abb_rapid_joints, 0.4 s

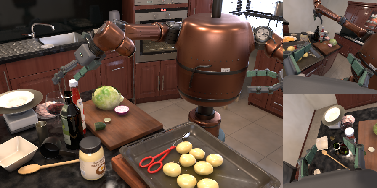R joints 87 66 -73 73 56 -115 -49, 651 -605 331, -6 -71 -70, -90 34 -27, 106. L joints 43 52 -12 104 134 -72 132, 530 96 311, -15 -98 -16, -99 15 3, 138. Torso joints 459. Camera 1575 -156 766, -88 -15 -46, -16 99 -1
T_ROB_R: MoveAbsJ [87.4,65.7,-73.0,72.6,56.0,-115.3,-49.2], vmax, fine, tool0;
T_ROB_R: g_MoveTo 106.0;
T_ROB_L: MoveAbsJ [43.1,52.0,-11.9,104.2,134.4,-72.4,132.5], vmax, fine, tool0;
T_ROB_L: g_MoveTo 138.0;
Set_torso [458.5];

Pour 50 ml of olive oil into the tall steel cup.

T_ROB_R: MoveAbsJ [90.9,53.7,-80.4,42.5,68.1,-114.4,-59.5], vmax, fine, tool0;
T_ROB_L: MoveAbsJ [43.1,51.9,-11.9,104.1,134.5,-72.5,132.4], vmax, fine, tool0;
